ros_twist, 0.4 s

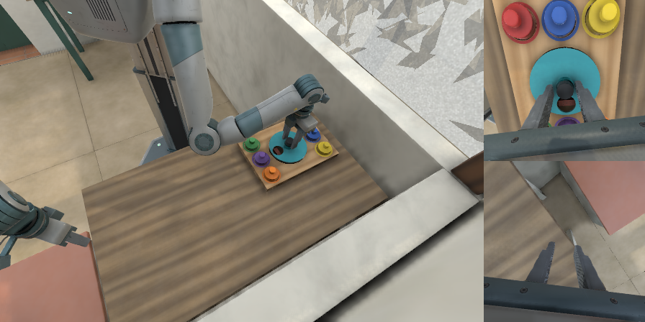R 656 73 99, 0 0 -100, -5 -100 0, 38. L 132 630 70, 0 0 -100, 69 72 0, 43. Base. Camera 681 547 804, -49 -9 -87, -23 97 3

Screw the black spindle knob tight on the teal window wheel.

right_twist: {linear: {x: 0.000, y: 0.000, z: 0.000}, angular: {x: 0.00, y: 0.00, z: 0.00}}
right_gripper: {position: 0.038}
left_twist: {linear: {x: 0.001, y: -0.001, z: 0.001}, angular: {x: -0.01, y: 0.00, z: 1.84}}
left_gripper: {position: 0.043}
cmd_vel: {linear: {x: 0.000, y: 0.000}, angular: {z: 0.000}}
